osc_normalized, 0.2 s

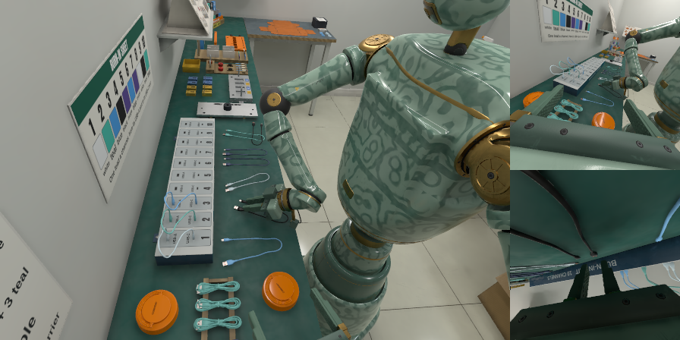R 407 -88 38, 76 -38 -53, 45 89 0, 23. L 408 312 227, 22 -95 -21, -97 -23 -1, 110. Base. Camera 532 495 717, -17 -73 -66, -99 15 9

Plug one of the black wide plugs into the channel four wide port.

[0.045, -0.017, -0.055, 0.000, 0.000, 0.000, 0.59, 0.000, 0.000, 0.000, 0.000, 0.000, 0.000, -1.00, 0.000, 0.000, 0.000]
